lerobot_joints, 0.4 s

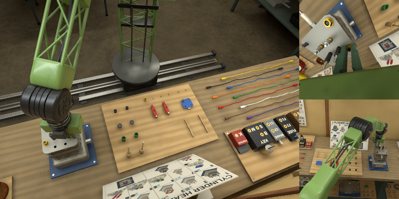R joints 14 64 59 0 58 169, 1082 -251 191, 0 0 -100, 5 100 0, 12. Torso joints 853. Base. Camera 1339 -40 864, -53 9 -85, 4 100 9
{"j1.pos": 13.8, "j2.pos": 63.6, "j3.pos": 58.6, "j4.pos": 0.0, "j5.pos": 57.8, "j6.pos": 169.2, "grip.pos": 12, "t1.pos": 852.6, "forward.pos": 0.0, "left.pos": 0.0, "turn_left.pos": 0.0}

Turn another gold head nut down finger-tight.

{"j1.pos": 13.8, "j2.pos": 63.6, "j3.pos": 58.6, "j4.pos": 0.0, "j5.pos": 57.8, "j6.pos": 169.2, "grip.pos": 26, "t1.pos": 852.6, "forward.pos": 0.1, "left.pos": -0.1, "turn_left.pos": 0.0}
